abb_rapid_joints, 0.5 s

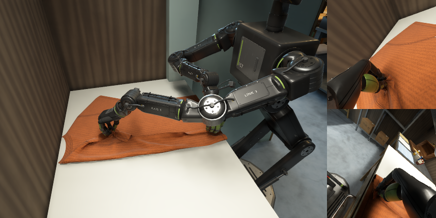R joints 60 20 -89 126 51 -63 17, 244 81 157, 1 0 -100, 2 100 0, 0, tips 12 41 124, 22 49 125, 2 51 127, -13 47 122, -28 49 109. L joints 69 0 -61 38 50 -48 7, 695 -20 166, 8 -4 -100, -88 47 -9, 0, tips 17 -38 125, 22 -52 126, 3 -46 125, -12 -47 122, -27 -49 110. Torso joints 403. Base. Camera 634 731 800, -18 -79 -59, -97 23 -1
T_ROB_R: MoveAbsJ [60.2,20.3,-88.8,126.5,51.3,-63.2,16.5], vmax, fine, tool0;
T_ROB_R: g_MoveTo 0.0;
T_ROB_R: Set_thumb [11.6,41.3,124.3];
T_ROB_R: Set_index [21.8,49.0,125.3];
T_ROB_R: Set_middle [2.2,50.5,127.2];
T_ROB_R: Set_ring [-12.8,46.6,121.8];
T_ROB_R: Set_little [-27.8,49.1,109.4];
T_ROB_L: MoveAbsJ [69.1,-0.4,-61.4,38.5,50.3,-48.0,6.9], vmax, fine, tool0;
T_ROB_L: g_MoveTo 0.0;
T_ROB_L: Set_thumb [16.8,-38.4,125.2];
T_ROB_L: Set_index [22.0,-51.9,126.2];
T_ROB_L: Set_middle [3.0,-46.2,125.0];
T_ROB_L: Set_ring [-12.4,-46.9,122.0];
T_ROB_L: Set_little [-27.1,-48.8,109.6];
Set_torso [403.2];
Set_base [0.0,0.0,0.0];

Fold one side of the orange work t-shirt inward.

T_ROB_R: MoveAbsJ [61.9,17.8,-87.3,126.0,53.2,-65.1,17.9], vmax, fine, tool0;
T_ROB_R: Set_thumb [20.2,81.7,100.6];
T_ROB_R: Set_index [18.0,25.8,113.2];
T_ROB_R: Set_middle [5.6,35.2,119.1];
T_ROB_R: Set_ring [-12.8,46.5,121.8];
T_ROB_R: Set_little [-27.8,49.0,109.4];
T_ROB_L: MoveAbsJ [72.1,5.8,-60.0,48.4,48.2,-57.2,14.8], vmax, fine, tool0;
T_ROB_L: Set_thumb [20.6,-81.1,101.2];
T_ROB_L: Set_index [17.8,-25.0,112.9];
T_ROB_L: Set_middle [5.5,-36.1,119.0];
T_ROB_L: Set_ring [-12.4,-47.7,122.0];
T_ROB_L: Set_little [-27.1,-48.7,109.6];
Set_base [0.0,-0.1,0.0];
